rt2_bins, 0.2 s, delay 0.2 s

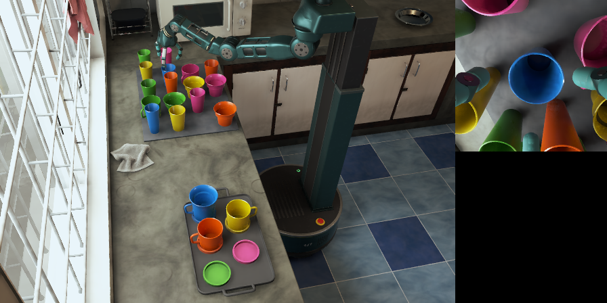R 626 -397 171, 7 -8 -99, -64 76 -11, 89, tips 0 -53 152, 46 27 152, -45 26 153. Base. Camera 717 1535 1375, -15 -71 -69, -98 19 1

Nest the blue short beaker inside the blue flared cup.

0 127 127 120 128 128 126 105 128 128 128 127 127 128 129 128 128 128 128 128
